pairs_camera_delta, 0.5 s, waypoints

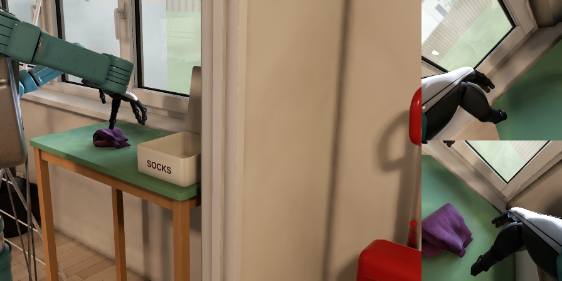R -284 -59 1695, 0 96 28, 74 -19 65, 96, tips 15 -12 123, 21 105 124, 4 106 125. L -388 -168 1968, 7 93 36, -70 30 -65, 60, tips 15 -10 125, 21 -84 126, 4 -85 125. Base. Camera 522, 0 -96 -29

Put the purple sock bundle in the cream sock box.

R: position x=-56 y=+5 z=+42 rotation rx=-0.1 ry=+6.9 rz=+2.3 thumb thumb_x=+0 thumb_y=+0 thumb_z=+0 index index_x=+0 index_y=+0 index_z=+0 middle middle_x=+0 middle_y=+0 middle_z=+0 | L: position x=+1 y=+1 z=-1 rotation rx=+0.1 ry=+0.0 rz=+0.0 grip=+1 thumb thumb_x=+0 thumb_y=+0 thumb_z=+0 index index_x=+0 index_y=+0 index_z=+0 middle middle_x=+0 middle_y=+0 middle_z=+0
